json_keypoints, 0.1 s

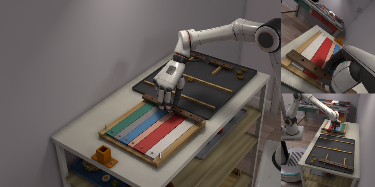R 592 -85 60, 1 2 -100, 33 94 2, 25, tips 22 44 176, 33 91 177, 9 91 177, -15 61 80, -31 60 73. Base. Camera 121 1349 1132, 33 -77 -55, -93 -37 -4
{"arm": {"points": [590.4, -87.4, 180.1, 584.1, -106.2, 59.6, 599.0, -63.4, 60.7], "thumb": [21.7, 44.2, 175.8], "index": [33.3, 90.7, 177.2], "middle": [9.0, 90.9, 177.2], "ring": [-14.7, 61.1, 79.5], "little": [-31.2, 59.5, 72.5]}, "base": [0.0, 0.0, 0.000]}

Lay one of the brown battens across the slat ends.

{"arm": {"points": [590.3, -87.5, 174.2, 586.5, -99.3, 53.9, 596.5, -70.5, 54.6], "thumb": [22.5, 55.9, 172.6], "index": [32.6, 85.0, 175.6], "middle": [8.1, 85.8, 175.4], "ring": [-15.0, 61.6, 79.1], "little": [-30.6, 59.4, 72.5]}}
